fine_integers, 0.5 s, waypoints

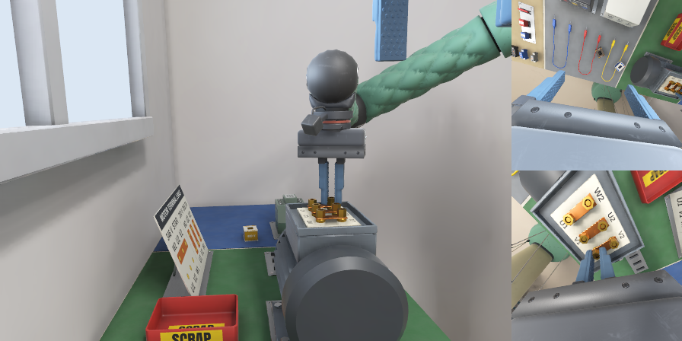R 662 -75 230, 0 0 -100, 91 -42 0, 12. L 734 350 432, 0 0 -100, 0 -100 0, 110. Base. Camera 861 558 389, -10 -98 -16, -99 11 -3
66172,-7500,22952,-26508,-16857,36,1208,73364,34984,43195,31401,-1,-30,11000,0,0,0

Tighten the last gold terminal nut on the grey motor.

66222,-7319,23078,-31444,613,-50,7,73416,35028,43148,31406,-1,-37,11000,-1,47,3
